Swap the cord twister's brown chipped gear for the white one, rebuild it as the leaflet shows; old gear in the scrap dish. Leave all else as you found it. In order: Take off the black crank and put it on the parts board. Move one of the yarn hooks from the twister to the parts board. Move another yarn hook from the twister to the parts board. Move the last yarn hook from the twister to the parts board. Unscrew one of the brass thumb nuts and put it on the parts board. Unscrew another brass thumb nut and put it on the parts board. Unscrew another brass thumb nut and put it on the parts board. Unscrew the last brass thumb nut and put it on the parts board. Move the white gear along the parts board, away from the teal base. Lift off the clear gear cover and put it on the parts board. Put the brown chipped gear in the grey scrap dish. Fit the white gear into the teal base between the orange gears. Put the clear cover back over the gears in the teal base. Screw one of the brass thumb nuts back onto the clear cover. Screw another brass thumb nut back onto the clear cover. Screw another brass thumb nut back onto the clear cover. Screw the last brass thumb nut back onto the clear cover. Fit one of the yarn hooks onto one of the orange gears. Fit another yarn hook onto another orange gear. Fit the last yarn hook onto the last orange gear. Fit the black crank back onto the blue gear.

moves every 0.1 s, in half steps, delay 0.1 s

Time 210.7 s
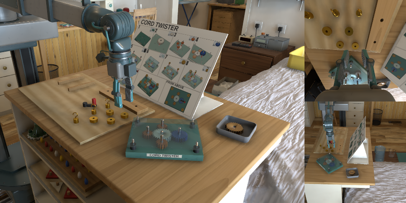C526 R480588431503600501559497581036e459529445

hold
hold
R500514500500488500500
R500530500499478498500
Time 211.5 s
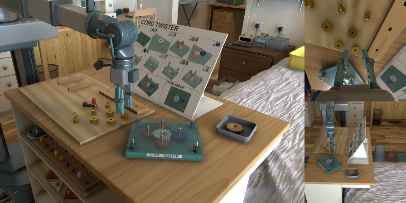C526 R480595431500600500544500590036e460535446

R500522500
hold
hold
R500502500500500500464
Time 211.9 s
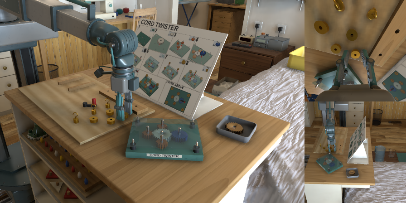C526 R480600431500600500543500590036e460539446

hold
hold
hold
hold
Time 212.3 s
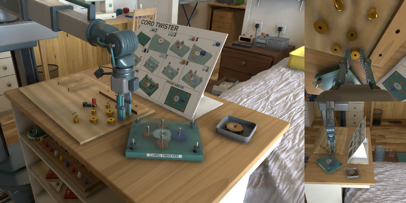C526 R480600431500600500543500590024e460539446

hold
hold
hold
hold
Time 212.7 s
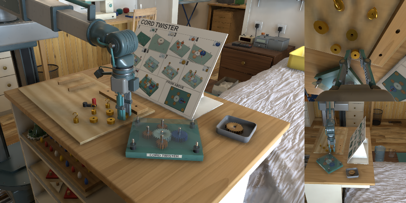C526 R480600431500600500543500590023e460539446

hold
R500474500
R504448499500496500500
R517426494500472500500
R536422489500444500500
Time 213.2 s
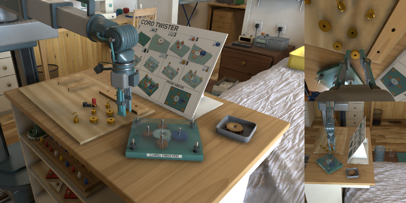C526 R480594431500600499542500591023e460536446

R559442481500412500500
R572468477501390502500
R581486471500378500500
R583496471500374500500
